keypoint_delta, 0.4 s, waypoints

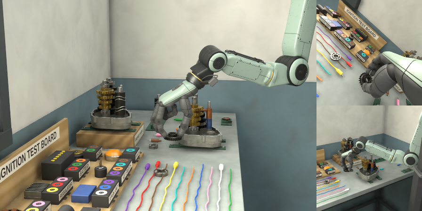R 45 374 1372, -1 100 0, -100 -1 -4, 35, tips 21 30 148, 30 83 149, 7 86 149, -13 51 68. Base. Camera 457, 0 21 98, 100 0 0

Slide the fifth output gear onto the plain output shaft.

R499427559488500498518501500t504539484i499483495m500479492r500500500 B500500500
